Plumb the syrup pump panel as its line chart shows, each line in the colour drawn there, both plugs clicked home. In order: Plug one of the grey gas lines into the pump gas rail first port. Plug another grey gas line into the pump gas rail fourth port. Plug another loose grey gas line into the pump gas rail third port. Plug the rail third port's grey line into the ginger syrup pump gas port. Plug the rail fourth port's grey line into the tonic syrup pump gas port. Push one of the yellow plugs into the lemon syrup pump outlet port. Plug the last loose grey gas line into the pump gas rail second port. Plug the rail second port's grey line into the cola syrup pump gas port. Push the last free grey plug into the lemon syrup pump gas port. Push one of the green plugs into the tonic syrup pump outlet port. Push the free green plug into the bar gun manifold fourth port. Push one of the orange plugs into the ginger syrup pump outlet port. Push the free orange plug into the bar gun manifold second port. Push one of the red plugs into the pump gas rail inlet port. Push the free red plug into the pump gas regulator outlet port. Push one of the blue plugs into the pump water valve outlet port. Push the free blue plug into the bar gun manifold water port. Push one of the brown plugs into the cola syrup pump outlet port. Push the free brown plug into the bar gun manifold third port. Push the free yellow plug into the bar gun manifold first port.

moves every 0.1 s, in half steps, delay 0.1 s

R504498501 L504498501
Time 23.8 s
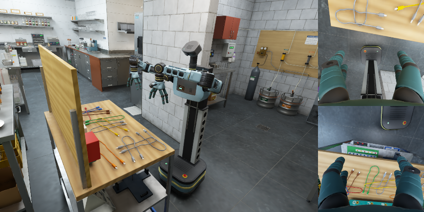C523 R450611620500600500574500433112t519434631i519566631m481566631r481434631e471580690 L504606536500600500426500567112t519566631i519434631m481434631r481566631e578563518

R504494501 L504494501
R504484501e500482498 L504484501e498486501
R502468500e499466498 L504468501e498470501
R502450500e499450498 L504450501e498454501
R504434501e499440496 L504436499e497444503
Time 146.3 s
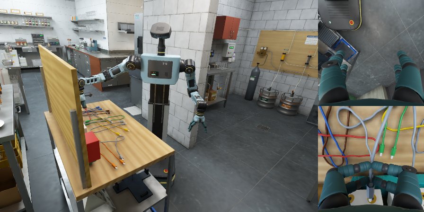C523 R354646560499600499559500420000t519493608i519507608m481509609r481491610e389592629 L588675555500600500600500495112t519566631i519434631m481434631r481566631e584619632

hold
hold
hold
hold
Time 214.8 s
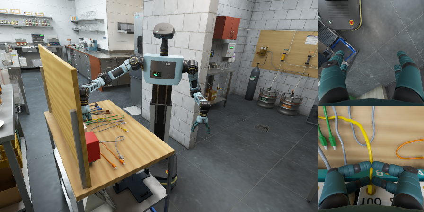C523 R382646512499600499562500422000t519493609i519509609m481508609r481491609e395590587 L593675553500600500600500494112t519566631i519434631m481434631r481566631e589619629

hold
Rr500521478
hold
hold
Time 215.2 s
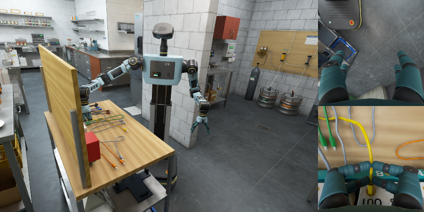C523 R382646512499600499562500422000t519493609i519509609m481508609r481491609e395590589 L592675552500600500600500494112t519566631i519434631m481434631r481566631e589619629

hold
R503496503
hold
hold
hold
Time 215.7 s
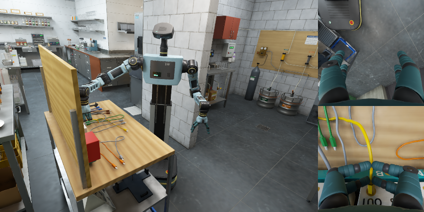C523 R382646512499600499562500422000t519493609i519509609m481508609r481491609e395590588 L592675552500600500600500494112t519566631i519434631m481434631r481566631e589619629

R501498502
hold
hold
hold
hold
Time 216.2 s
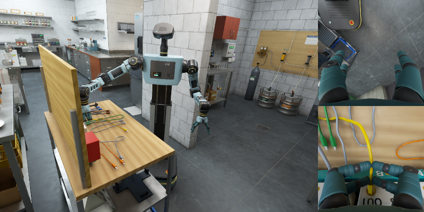C523 R382646512499600499562500422000t519493609i519509609m481508609r481491609e395590588 L592675552500600500600500494112t519566631i519434631m481434631r481566631e589619629

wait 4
Rt500513487i500480480m500480480r500520479
R505498505t500505493i500489489m500489489r500511489
R507498506t500490500i500506499m500506499r500494499
R509498506t500481502i500517502m500517502r500483502
Rt500480503i500520503m500519503r500481502
Rt500488502i500514503r500486502
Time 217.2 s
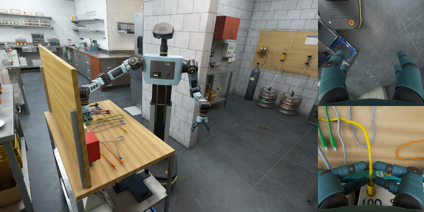C523 R382646512499600499562500422013t519484609i519513608m481514608r481486609e395590589 L592675552500600500600500494112t519566631i519434631m481434631r481566631e589619629

Rt500496501i500506501m500506501r500494501
hold
hold
Rt500501500
